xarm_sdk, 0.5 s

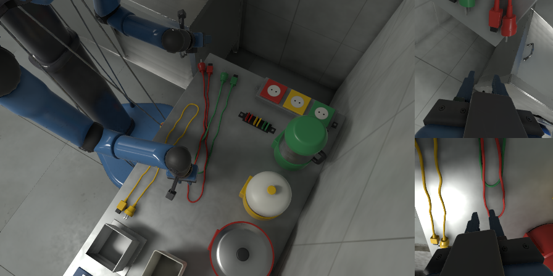R 484 -144 76, 2 -5 -100, 93 36 0, 25. L 264 352 136, 6 68 -73, -92 -25 -31, 42. Base. Camera 701 -285 1174, -20 27 -94, 86 51 -4
right.set_servo_cartesian([483.7, -144.1, 76.3, -179.8, 3.3, 111.2])
right.set_gripper_position(226)
left.set_servo_cartesian([264.0, 352.0, 136.4, -157.0, 37.7, -60.4])
left.set_gripper_position(380)
base.move(0.0, 0.0, 0.0)

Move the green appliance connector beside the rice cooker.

right.set_servo_cartesian([483.8, -144.1, 66.0, -179.8, 3.3, 111.2])
left.set_servo_cartesian([264.1, 352.0, 126.1, -157.0, 37.7, -60.4])
base.move(0.0, 0.1, 0.0)
